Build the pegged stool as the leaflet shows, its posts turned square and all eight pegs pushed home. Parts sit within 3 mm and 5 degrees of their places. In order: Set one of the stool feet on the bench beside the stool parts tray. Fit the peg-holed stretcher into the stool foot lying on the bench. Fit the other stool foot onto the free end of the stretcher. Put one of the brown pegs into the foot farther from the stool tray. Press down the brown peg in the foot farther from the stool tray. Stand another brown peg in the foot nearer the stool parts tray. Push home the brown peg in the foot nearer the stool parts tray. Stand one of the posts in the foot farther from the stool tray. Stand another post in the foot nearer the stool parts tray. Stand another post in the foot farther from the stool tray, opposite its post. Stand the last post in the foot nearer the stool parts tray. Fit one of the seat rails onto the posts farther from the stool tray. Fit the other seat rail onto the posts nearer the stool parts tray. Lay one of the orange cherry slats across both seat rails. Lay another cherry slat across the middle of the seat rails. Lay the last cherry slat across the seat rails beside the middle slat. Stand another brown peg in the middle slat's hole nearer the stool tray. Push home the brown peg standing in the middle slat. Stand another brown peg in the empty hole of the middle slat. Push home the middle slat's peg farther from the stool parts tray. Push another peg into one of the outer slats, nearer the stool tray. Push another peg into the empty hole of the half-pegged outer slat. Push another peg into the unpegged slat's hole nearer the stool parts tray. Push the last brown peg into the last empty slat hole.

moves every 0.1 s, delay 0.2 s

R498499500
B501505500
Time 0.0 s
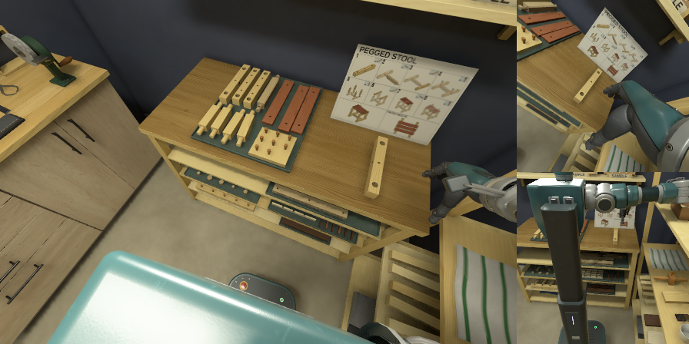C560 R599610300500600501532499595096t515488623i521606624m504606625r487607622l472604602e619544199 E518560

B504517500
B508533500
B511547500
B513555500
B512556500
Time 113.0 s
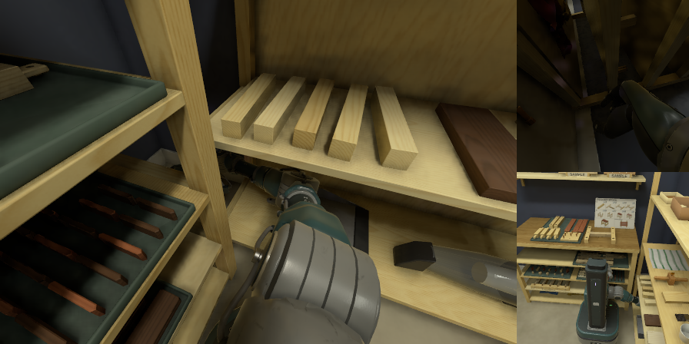C544 R417643378423563512449451430019t515523624i515570626m507544575r490540566l479539560e524604338 E432544

R482515499498495495500
R485511499499496496500
R491506499499498497500
hold
hold
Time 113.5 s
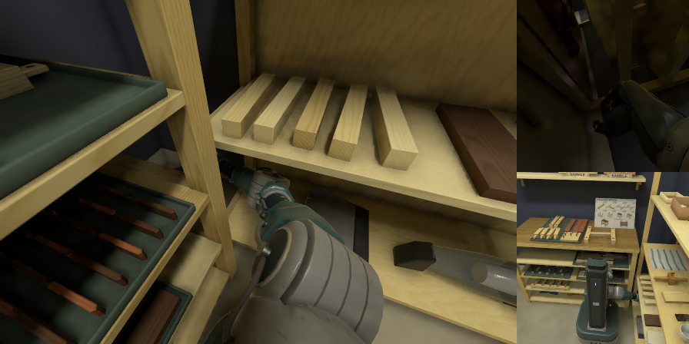C544 R408650377428570503451452427019t515523624i515570626m507544575r490540566l479539560e505604339 E432544

hold
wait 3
R502498500
hold
hold
hold
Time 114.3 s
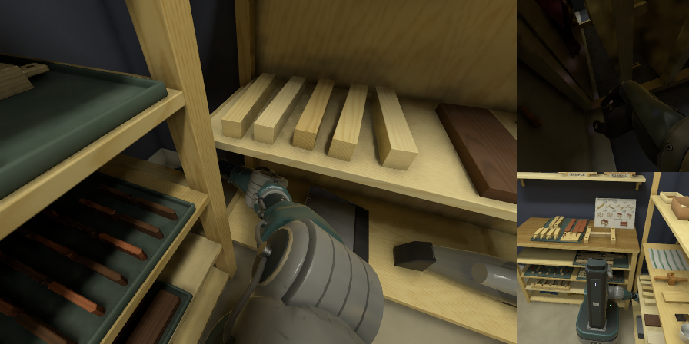C544 R408651377429570503451453427019t515523624i515570626m507544575r490540566l479539560e504603339 E432544

R501501499501500498500
R502503498501501495500
R503505497501503493500
R504506497502503493500
R504506497502503493500
R504505497502503493500
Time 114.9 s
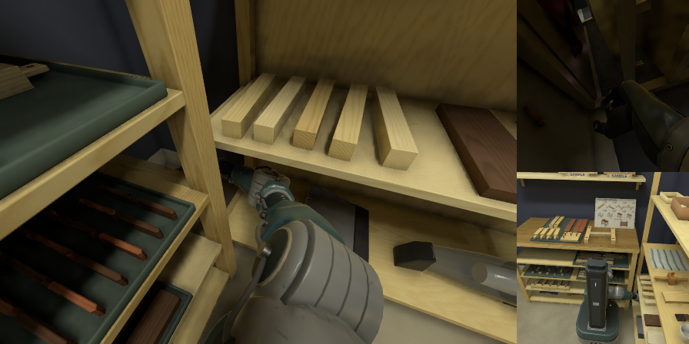C544 R409652377433574504447456428019t515523624i515570626m507544575r490540566l479539560e506603339 E432544

R504506497501503492500
R504505497501503492500
R504505497501503492500
R504505497502503493500
R504506497502503493500
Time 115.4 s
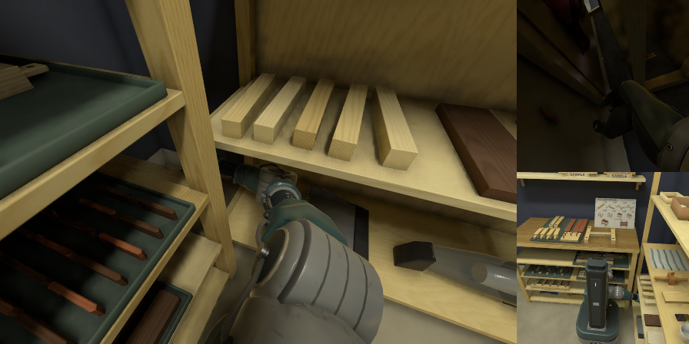C544 R411656376443582509438465430019t515523624i515570626m507544575r490540566l479539560e511601341 E432544

R504506497502503493500
R504505498502503492500
R503505498502503492500
R503506498502503492500
R504506497501503493500
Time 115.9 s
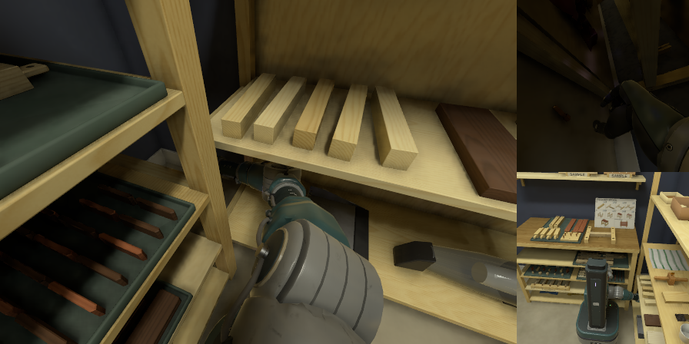C544 R413659374455588514431475432019t515523624i515570626m507544575r490540566l479539560e514599342 E432544

R504506497501503493500
R503505497501503493500
R503505498502503492500
R503506498502503492500
R504506497502503492500
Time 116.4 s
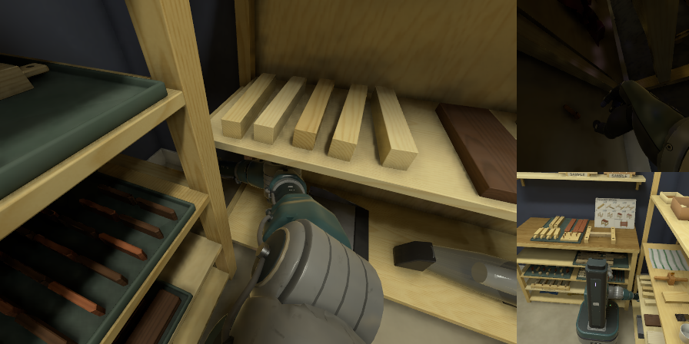C544 R415663373467593518425486436019t515523624i515570626m507544575r490540566l479539560e514596343 E432544

R503505497501503493500
R503505498501503494500
R502504498501502495500
R501502499501501497500
hold
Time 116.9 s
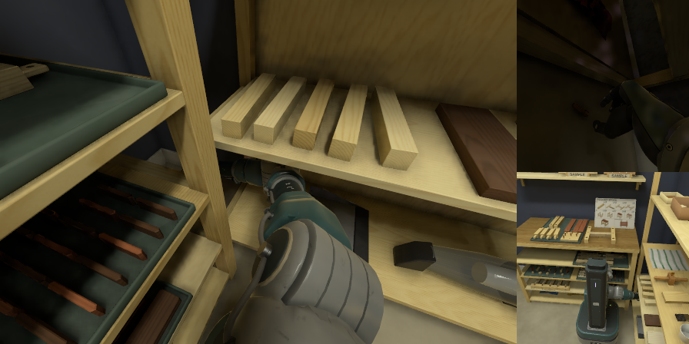C544 R417666372481596521420497439019t515523624i515570626m507544575r490540566l479539560e513594345 E432544

hold
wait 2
R500504499
R500508498501500500500
R499512498
R499511499
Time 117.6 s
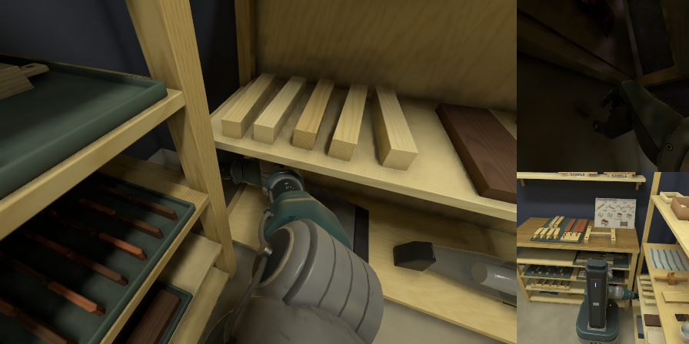C544 R418667372483596522420500440019t515523624i515570626m507544575r490540566l479539560e513594345 E432544

R499511499
R499509499501499501500
R499509500
R499508500
R499505499
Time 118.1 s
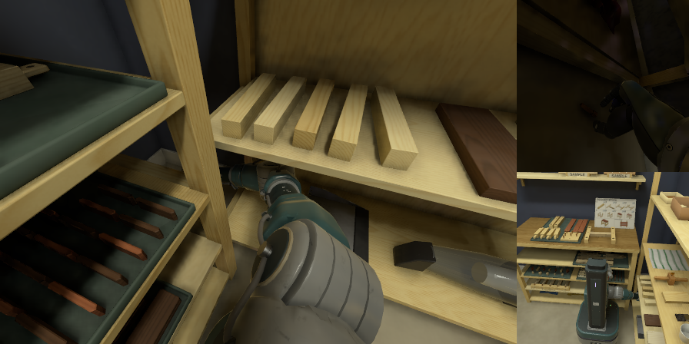C544 R417673372483596523420500440019t515523624i515570626m507544575r490540566l479539560e511597343 E432544

hold
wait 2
R500500500
R500502500
R500503500
R500502500
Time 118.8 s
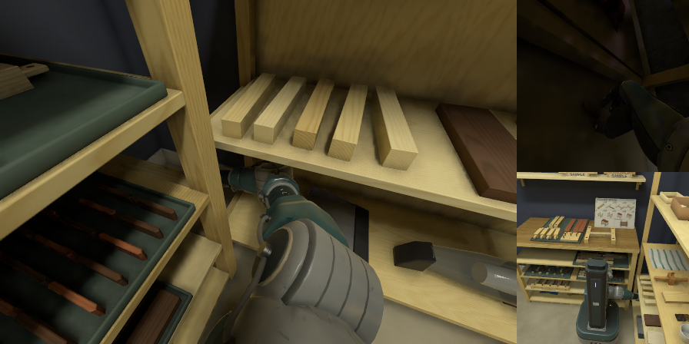C544 R417676372483596523420500440019t515523624i515570626m507544575r490540566l479539560e510599342 E432544

R500502500
R500503500
R500503499
R500502499
R500503499
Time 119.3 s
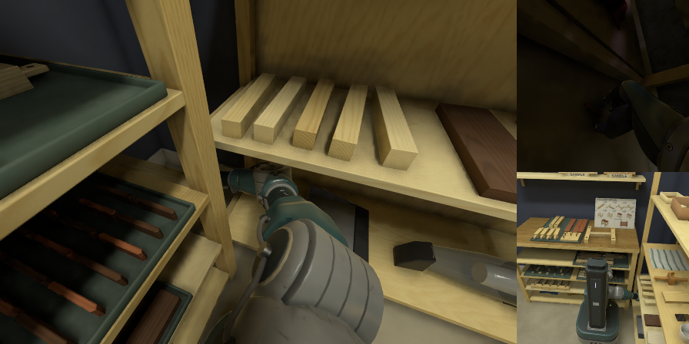C544 R417678372483596523420500440019t515523624i515570626m507544575r490540566l479539560e509600342 E432544

R500499500
R501499500
hold
hold
hold
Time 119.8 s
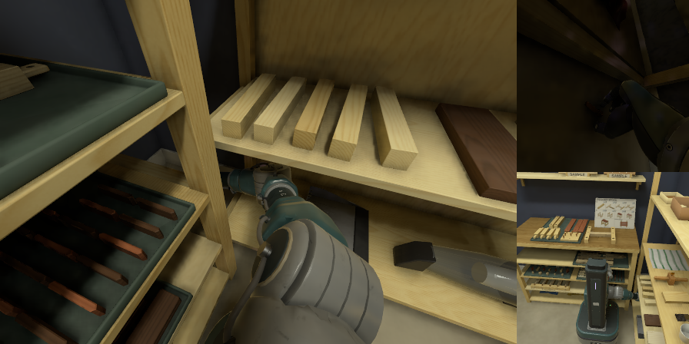C544 R417678372482596523420500440019t515523624i515570626m507544575r490540566l479539560e509600341 E432544

hold
R501500499
R502501498t500502500i499497500
Rt500504500i500494500
Rt500504500
Rt500504500i501493499
Rt500504500i501492499
Ri501492499
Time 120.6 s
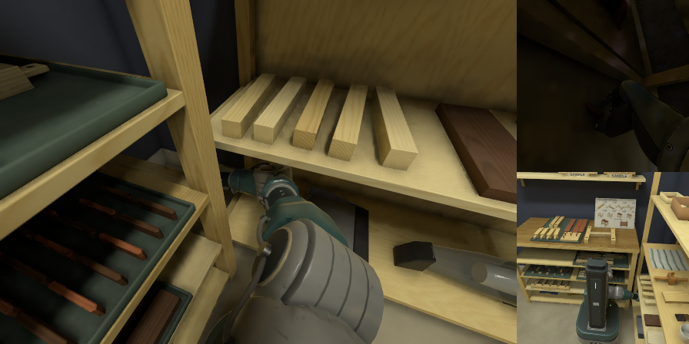C544 R417678371482596523420500440015t515527624i514568626m507544575r490540566l479539560e509600342 E432544

Rt500503500
Rt500503500i501493499
Rt500503500i501494500
Rt500503500i501494500
Rt500504500i501493499
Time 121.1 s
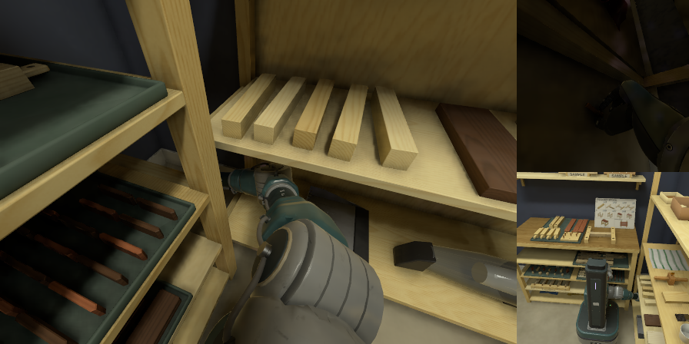C544 R417678371482596523420500440007t515531624i515563626m507544575r490540566l479539560e509600342 E432544

Ri501491499
Rt500499500i501493499
Rt500503499i501491498m500500499r500500499l500500499
Rt501508498i502489496m500500497r500500497l501500497
hold
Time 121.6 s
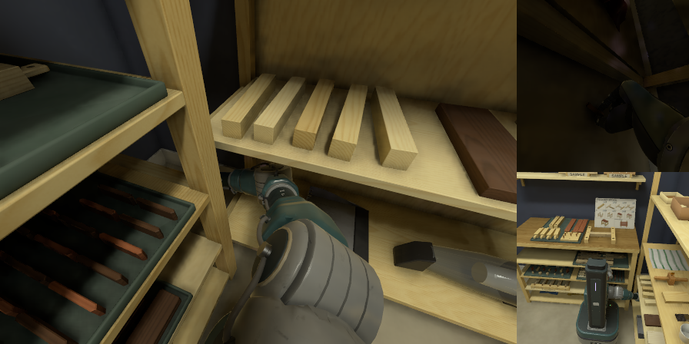C544 R417678371482596523420500440003t515534625i515560627m507544575r490540566l479539560e509600342 E432544

Rt501510497i502488496m500500497r500500497
Rm500500497r500500497l501500497
Rm500500497
Rt500508498m500500497r500500497
Rm500500497r500500497l500500498
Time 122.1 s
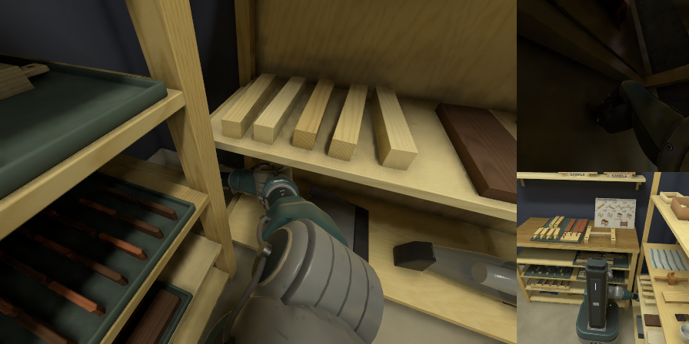C544 R417678371482596523420500440002t515535624i516559626m507544571r490540562l479539556e509600342 E432544

hold
R502500501m500500497r500501498l500501498
R502497501
R501493501t501508498m500500497l500501499
R500490500t501508498i501491497r499501499l500501499
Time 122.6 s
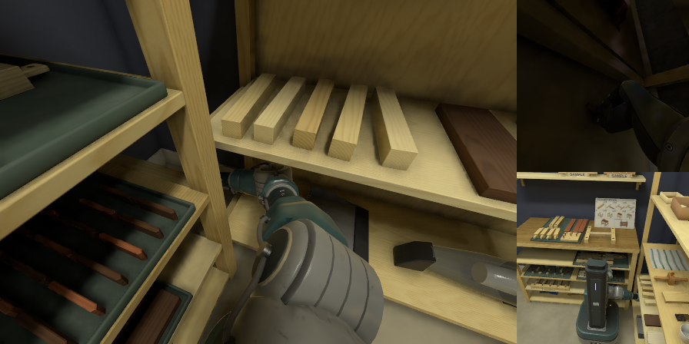C544 R417678371482596523420500440002t515535624i516559626m507544566r490540558l479540553e509600342 E432544

R500488500t501505498i501494498m499500500r499502500l500501500
R500488500m500500502r500501501l500500501
R499487500t501507498m500500503r500500502l500499502
R500487500
R500487500
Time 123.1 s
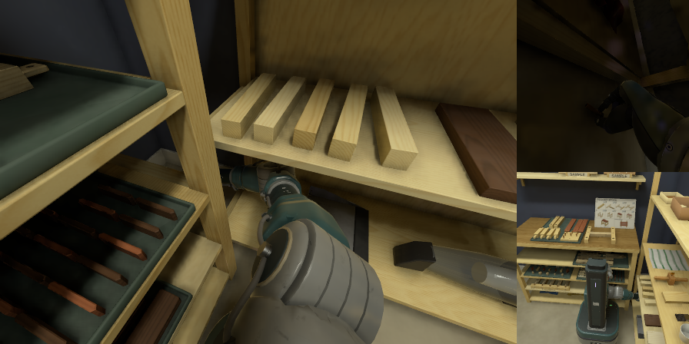C544 R417674371483596523420500440003t515533624i516558626m506544565r490542558l478541552e511597343 E432544

R500488500
R500491500
R500494500
hold
hold
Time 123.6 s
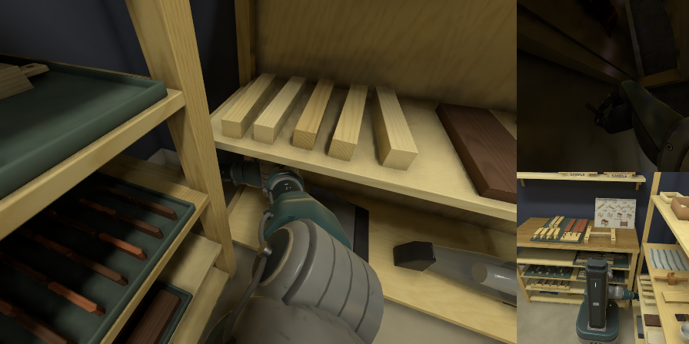C544 R417668371482596523420500440003t515534624i516558626m507544567r490541559l478540554e513594344 E432544

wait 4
R500500500
hold
hold
hold
R498496501500499503500
R497493502499498506500
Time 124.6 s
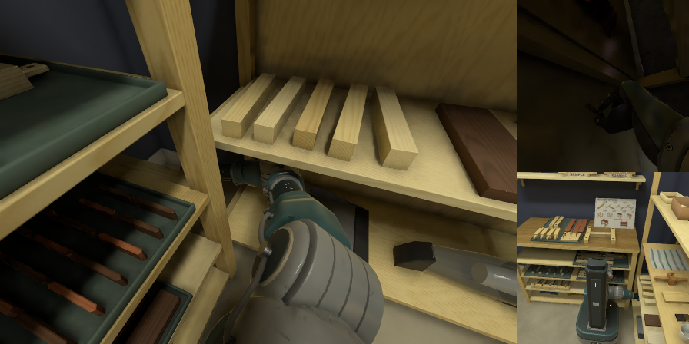C544 R417668371482596523420500440003t515534624i516558626m507544567r490541559l478540554e513594344 E432544

R496490503498497509500
R496489503498496510500
R496489503498496510500
R496489504498496510500
R496490504498496510500
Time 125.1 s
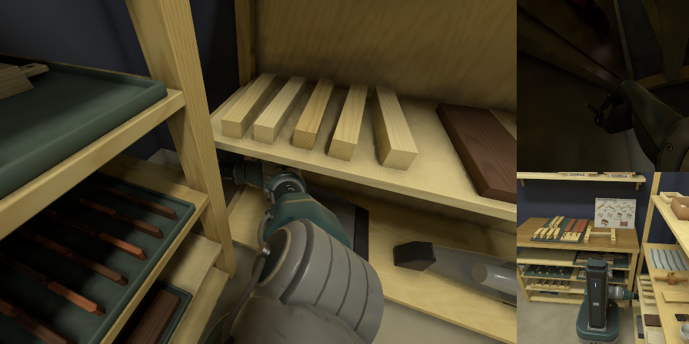C544 R415664373470593520424489436003t515534624i516558626m507544567r490541559l478540554e514596344 E432544

R495490503498496511500
R495489502498496511500
R496489503498496510500
R496489504498496510500
R495490504498496510500
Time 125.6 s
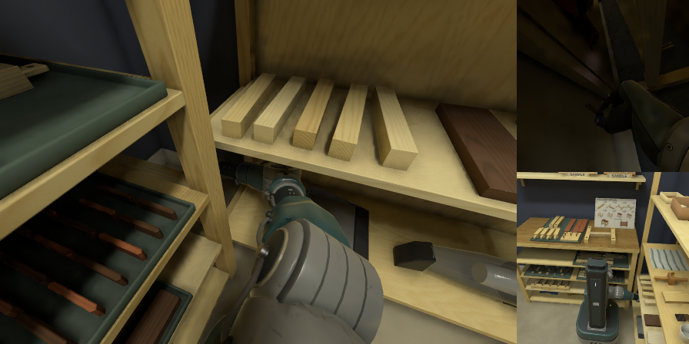C544 R412659374453587514432474432003t515534624i516558626m507544567r490541559l478540554e514599342 E432544

R495490503498496510500
R495489503498496510500
R497489503498496510500
R498488504499497510500
R503485503500498511500
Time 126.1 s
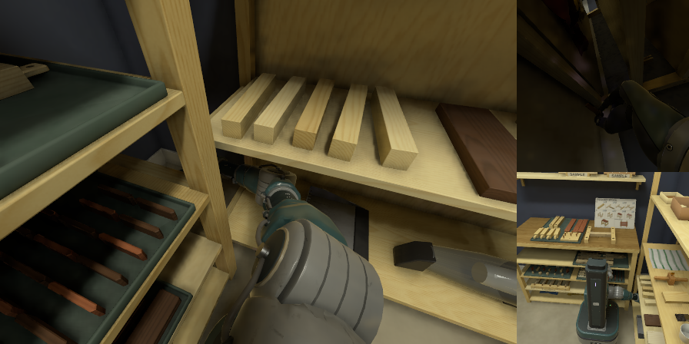C544 R410654376438578508442461429003t515534624i516558626m507544567r490541559l478540554e510602340 E432544

R510481503501501511500
R518479503502504510500
R523478502502506509500
R525477501503506508500
R525477500503506508500
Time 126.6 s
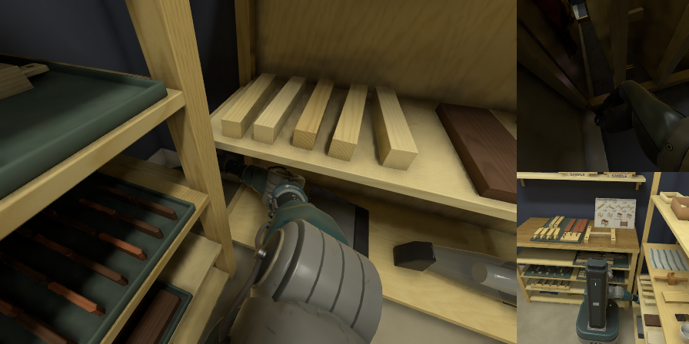C544 R414645378425566509449452428003t515534624i516558626m507544567r490541559l478540554e515603339 E432544

R525477500503507508500
R525478501503507508500e536499490
R525477501503507507500e533500488
R525478501503507507500t502508498i501493498e531501486
R525478502503508507500
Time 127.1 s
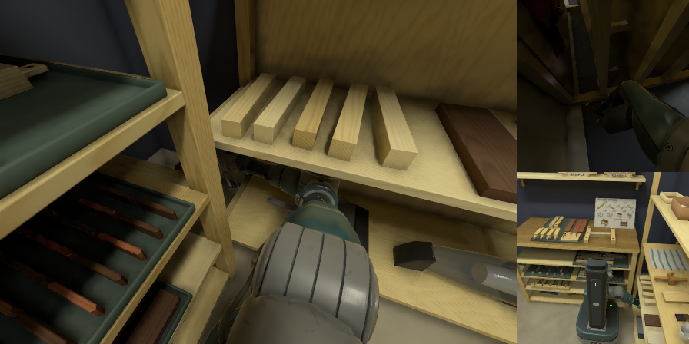C544 R426634379419555522447449432003t515534624i516558626m507544567r490541559l478540554e536601337 E432544

R525480503502509507500t501507498i501494498
R524483504501510505500m500499501r500500501l501500501
R523487505499510503500
R520489507498510501500
R518492508497510499500
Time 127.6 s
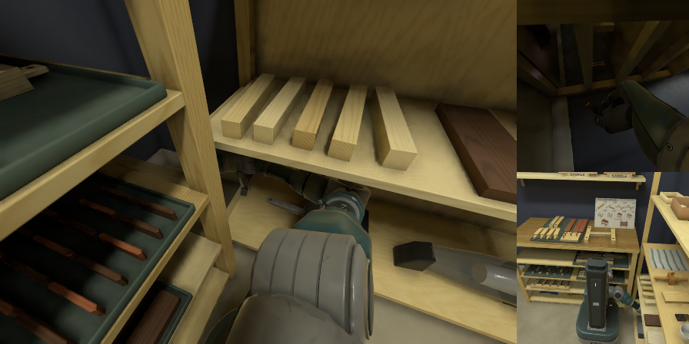C544 R439624381419546536442446439002t516534624i516558626m507544567r490541560l479540554e551601329 E432544

R516494508497510498500
R516495508497511498500
R516496507497511499500
R516495507497510499500
R516495508497510498500
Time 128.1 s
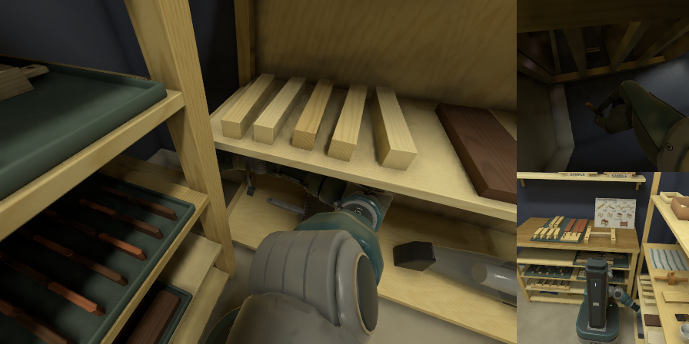C544 R448621386427549547432444453002t516534624i516558626m507544568r490541560l479540555e560598324 E432544

R516495508497510498500
R516496508497510498500
R515496508497510499500
R513495507497509499500
R512496506497508499500
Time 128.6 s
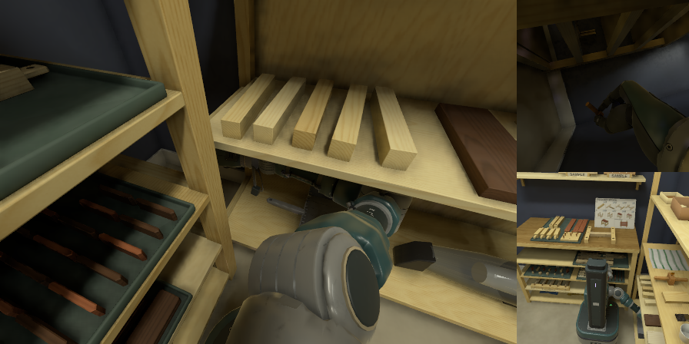C544 R457619390437554556424444469002t516534624i516558626m507544568r490541560l479540555e567595321 E432544

R507497503
R503499501500502499500
hold
hold
hold
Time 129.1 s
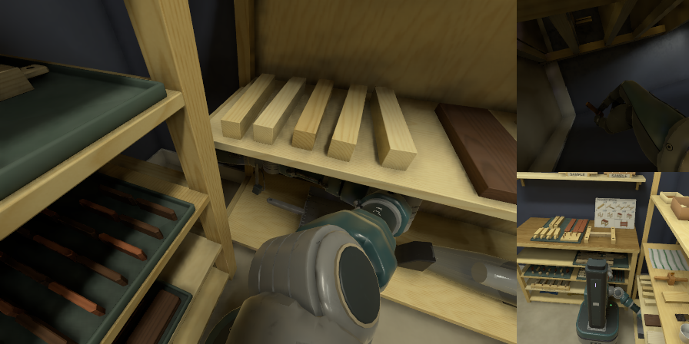C544 R461618392443557560420444478002t516534624i516558626m507544568r490541560l479540555e570591320 E432544

B498501500
B492505500
B482512500
B471519500
Rt499506498 B462525500
B454530500
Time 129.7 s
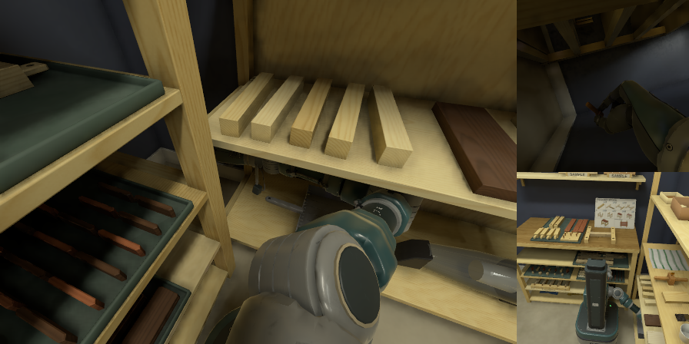C544 R461618392444557560420444478002t516534624i516558626m507544568r490541560l479540555e571591319 E432544

B448534499
B444537499
B441539499
B440540500
B440539500
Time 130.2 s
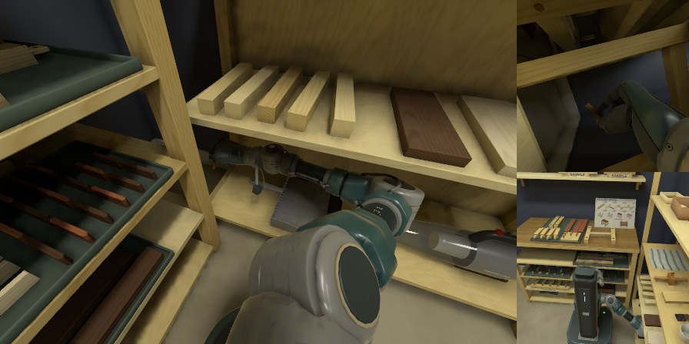C544 R461618392443557560420444478002t515534624i516558626m507544568r490541560l479540555e570591320 E432544

B442538500
B446535500
B452532500
B459527500
B467522500
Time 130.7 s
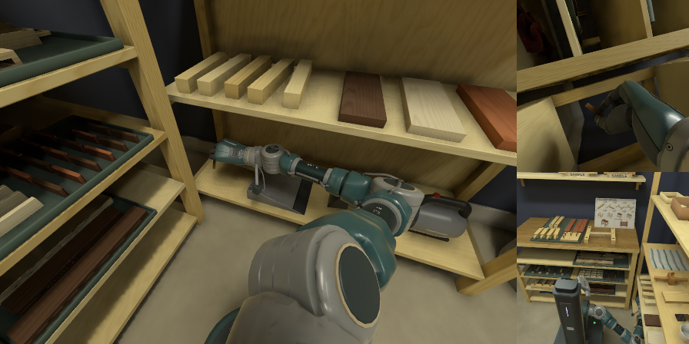C544 R461618392443557560420444478002t515534624i516558626m507544568r490541560l479540555e570591320 E432544

B476516500
B486509500
R499500500 B495506500
B501513500
B504528500
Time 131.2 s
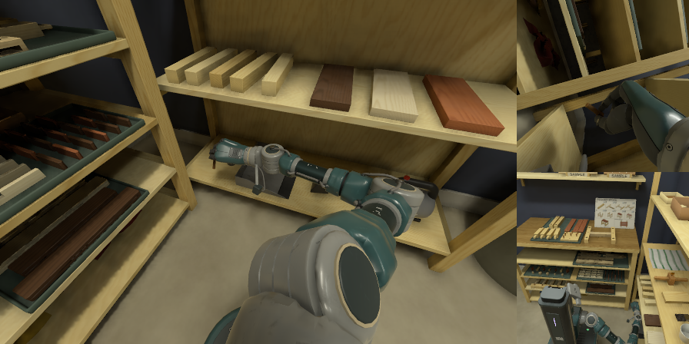C544 R461618392443556560420444478002t515534624i516558626m507544568r490541560l479540555e570591320 E432544

R500498499500500500500 B504545500
Rt501507499 B504555500
B504556500
B504548499
B502532499
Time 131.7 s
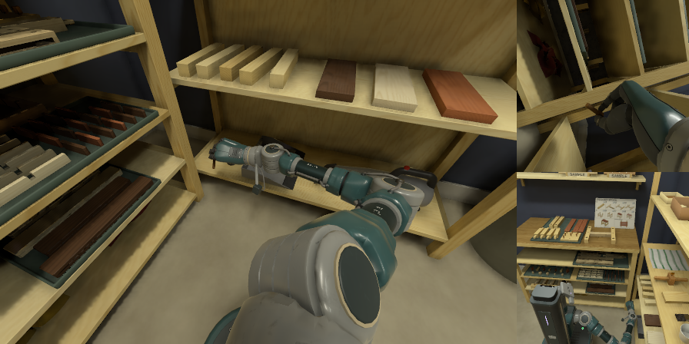C544 R461618392443557560420444478002t515534624i516558626m507544568r490541560l479540555e570591319 E432544

B501514500
hold
hold
hold
hold
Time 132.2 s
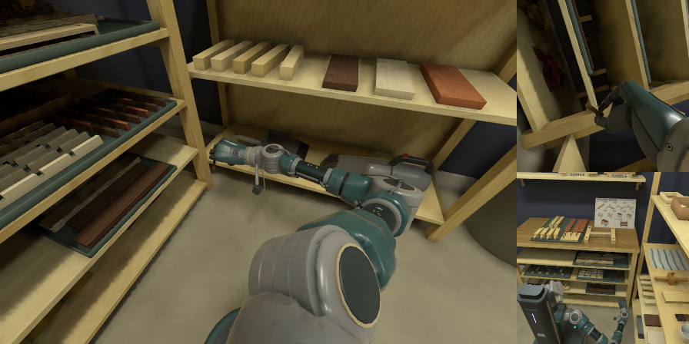C544 R461618393443557560420444478002t515534625i516558626m507544568r490541560l479540555e570591320 E432544

hold
hold
B500500500
R500498500
R500495500e499497500
R500491499e499492500
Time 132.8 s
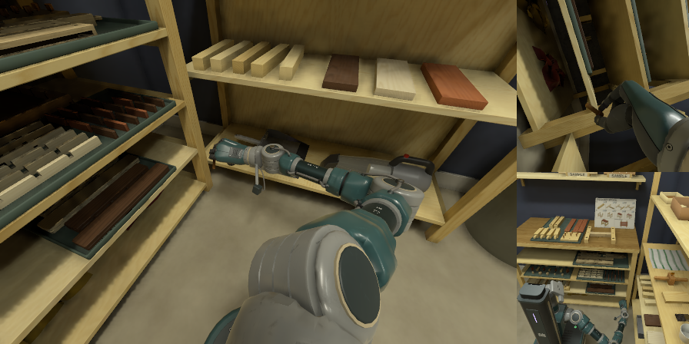C544 R461618392443557560420444478002t515534625i516558626m507544568r490541560l479540555e570591320 E432544

R500487499e499489499
R500485500e499486500
R500481500e499483500
R500478500e500479500
R500474499e500477500
